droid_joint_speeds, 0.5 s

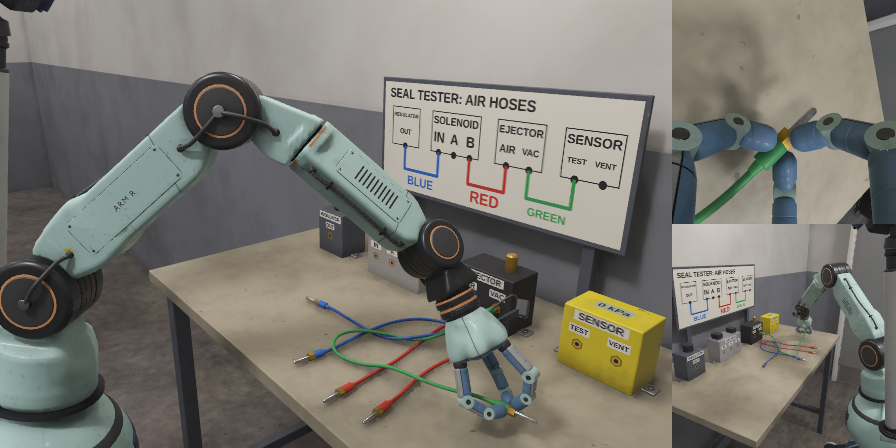R joints 39 33 90 140 -28 -45, 429 -490 895, 9 -58 -81, -77 -55 31, 13, tips 0 -14 132, 12 7 133, -12 8 133. Torso joints 196. Base. Camera -160 -843 1388, 59 75 -32, 79 -62 0

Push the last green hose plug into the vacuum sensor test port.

[-0.14, -0.07, 0.25, -1.37, -0.04, 1.07, 1.00, 0.000, 0.003, -0.002, 0.000, 0.000, 0.000, 0.002, -0.003, -0.001, 0.000, 0.000, 0.000, 0.000]
